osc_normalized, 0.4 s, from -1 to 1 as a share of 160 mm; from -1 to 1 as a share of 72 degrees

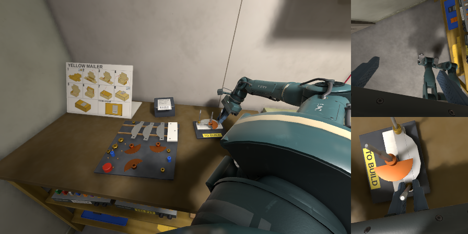R 298 -653 48, 27 27 -92, 71 -71 0, 13. L 402 420 359, 0 0 -100, 0 -100 0, 110. Base. Head -48 37. Camera 88 -65 499, 53 -59 -60, -74 -67 0

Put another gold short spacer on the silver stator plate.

[0.001, -0.001, -0.003, 0.000, 0.000, 0.000, 0.58, 0.000, 0.000, 0.000, 0.000, 0.000, 0.000, -1.00, 0.000, 0.000, 0.000, 0.000, 0.000]
